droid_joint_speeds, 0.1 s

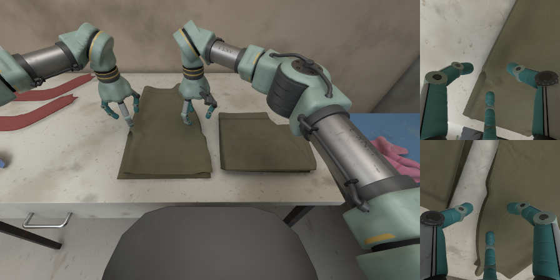R joints 93 -3 -87 52 -128 115 108, 587 50 853, -1 0 -100, 1 100 0, 63, tips 0 -40 146, 34 20 147, -34 20 147. L joints 97 42 -94 82 -123 108 -25, 583 290 853, 6 3 -100, 86 -51 4, 63, tips 0 40 147, 34 -20 147, -34 -20 147. Torso joints 228. Base. Head 0 48. Camera 106 2 1262, 67 0 -75, 0 -100 0

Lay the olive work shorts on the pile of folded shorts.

[-0.10, -0.01, -0.01, 0.00, -0.03, -0.09, 0.05, 0.55, 0.000, 0.000, 0.000, 0.000, 0.000, 0.000, 0.000, 0.000, 0.000, -0.07, -0.08, -0.05, -0.24, 0.07, -0.01, -0.24, 0.55, 0.000, 0.000, 0.000, 0.000, 0.000, 0.000, 0.000, 0.000, 0.000, 0.000, 0.000, 0.000, 0.00, 0.00, 0.00]
